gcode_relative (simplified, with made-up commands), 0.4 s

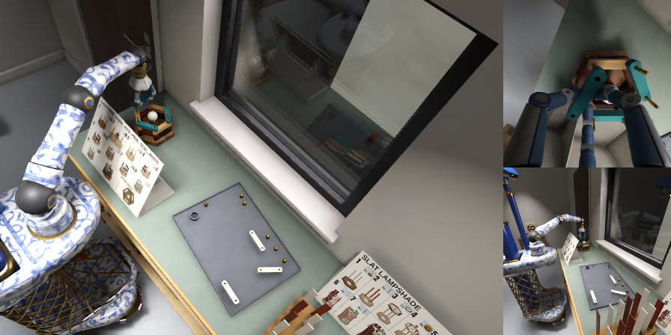R 633 276 164, 0 0 -100, 2 -100 0, 23, tips 0 -21 147, 15 10 145, -16 11 145. Base. Camera 57 -746 1423, 47 30 -83, 71 -69 15

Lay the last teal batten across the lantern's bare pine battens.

G91 G1 X-0.1 Y0.0 Z-3.0 A0.0 B0.0 C0.0 S8.2
